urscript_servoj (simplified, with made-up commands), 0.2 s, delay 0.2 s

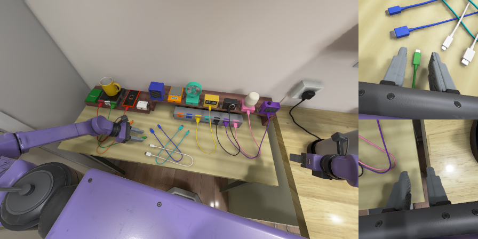R joints 101 110 69 136 50 72 4, 401 -388 147, 44 6 -90, 12 -99 0, 28. L joints 86 98 53 119 120 35 -94, 363 301 30, 30 -65 -70, -91 -42 0, 37. Torso joints 827. Base. Head 16 57. Camera 118 19 679, 52 15 -84, 28 -96 0
right: servoj([1.7594, 1.9139, 1.2015, 2.3758, 0.8674, 1.2484, 0.0655])
right: rq_move(179)
left: servoj([1.5026, 1.7165, 0.9313, 2.0788, 2.0859, 0.6120, -1.6413])
left: rq_move(154)
set_torso([0.827])
set_base([0.000, 0.000, 0.0000])
set_head([0.2795, 0.9991])

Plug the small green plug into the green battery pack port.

left: servoj([1.5071, 1.6826, 0.8914, 2.0524, 2.1412, 0.5731, -1.6813])
set_base([0.000, 0.000, -0.0003])
